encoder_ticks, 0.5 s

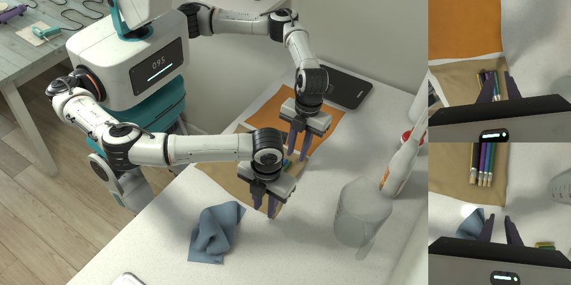R joints 102 14 -97 52 -74 91 -54, 597 -103 987, 0 9 -100, 100 3 0, 29. L joints 97 23 -91 71 -82 92 -40, 557 121 967, 0 -6 -100, 100 4 0, 29. Torso joints 339. Base. Camera 864 -595 1837, -44 51 -74, 77 64 -3
3203,2203,943,2641,1202,3078,1437,29,3156,2313,1017,2855,1116,3089,1592,29,339,0,0,2048

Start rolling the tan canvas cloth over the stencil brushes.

3184,2145,913,2612,1211,3043,1458,29,3135,2356,1015,2855,1109,3071,1548,29,339,0,0,2048
